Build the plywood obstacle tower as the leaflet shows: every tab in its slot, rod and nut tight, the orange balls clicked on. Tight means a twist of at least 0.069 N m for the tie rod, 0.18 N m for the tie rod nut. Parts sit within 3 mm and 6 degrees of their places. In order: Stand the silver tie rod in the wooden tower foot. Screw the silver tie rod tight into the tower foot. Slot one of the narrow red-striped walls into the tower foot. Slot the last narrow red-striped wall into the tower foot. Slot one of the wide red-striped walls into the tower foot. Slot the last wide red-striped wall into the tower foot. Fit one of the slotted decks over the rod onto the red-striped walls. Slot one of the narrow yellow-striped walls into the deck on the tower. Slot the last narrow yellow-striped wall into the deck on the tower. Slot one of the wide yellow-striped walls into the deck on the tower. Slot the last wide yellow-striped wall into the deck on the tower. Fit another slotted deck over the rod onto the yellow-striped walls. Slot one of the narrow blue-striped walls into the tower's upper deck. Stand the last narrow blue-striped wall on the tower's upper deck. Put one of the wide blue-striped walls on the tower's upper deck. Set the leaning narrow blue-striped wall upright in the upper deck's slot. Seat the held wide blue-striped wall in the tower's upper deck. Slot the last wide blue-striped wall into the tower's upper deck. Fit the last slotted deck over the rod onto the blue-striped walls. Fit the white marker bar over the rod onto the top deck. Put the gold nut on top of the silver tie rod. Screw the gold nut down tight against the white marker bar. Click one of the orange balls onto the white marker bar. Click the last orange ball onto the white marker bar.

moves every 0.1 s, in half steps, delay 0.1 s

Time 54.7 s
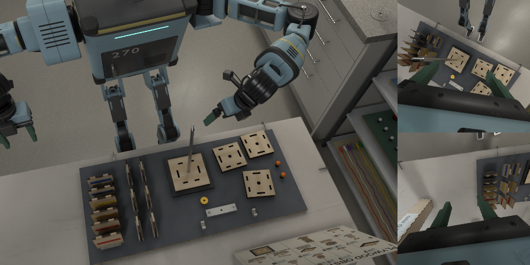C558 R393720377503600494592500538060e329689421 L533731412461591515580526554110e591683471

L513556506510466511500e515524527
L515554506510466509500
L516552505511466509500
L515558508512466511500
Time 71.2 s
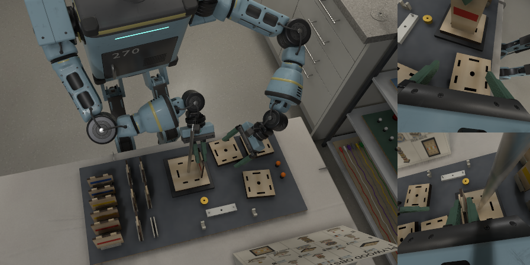C558 R520781397516574435403498474016e439747409 L549795417433571476466499594110e598714492

R495456504
R491460511
R483470518
R480476523
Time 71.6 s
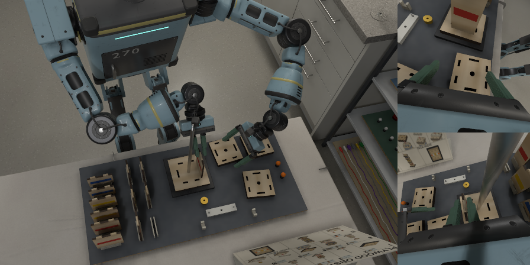C558 R519772398517574435404499474016e440745407 L549795417433571476466499594110e598713492

R480482523500502500500
R480484523
R483482525500500500500e500484487
R482482527500498500500e511428450
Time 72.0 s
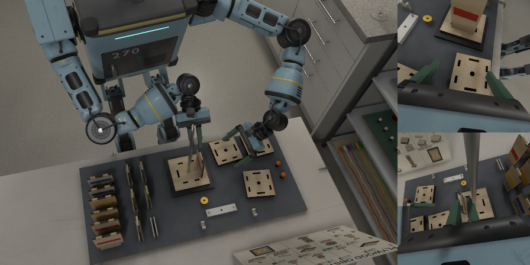C558 R514767403517574435403499474016e439745407 L549795417433571476466499594110e598713492

R467472539e521372425
R449464549e528348434
R433466527e507364447
R423478486501500502506e468392449
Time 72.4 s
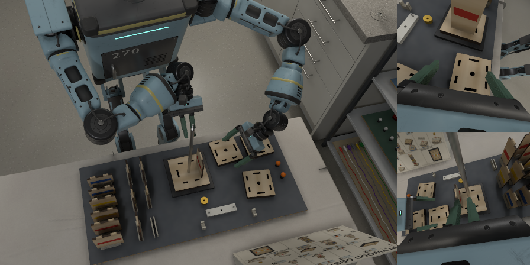C558 R507761412518574435404500474016e443722395 L549795417433570476466499594110e598713492

R432496443e439416449
R448510414e419446453
R459520402
R464520398501500502500
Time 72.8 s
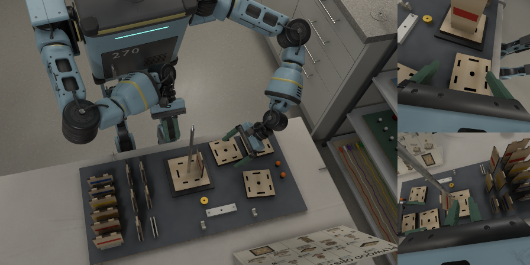C558 R493759402517574435403499474022e432704384 L549795417433571476466499594110e598714492

R464522398501500502500
R462522401
R462522401
R462520401
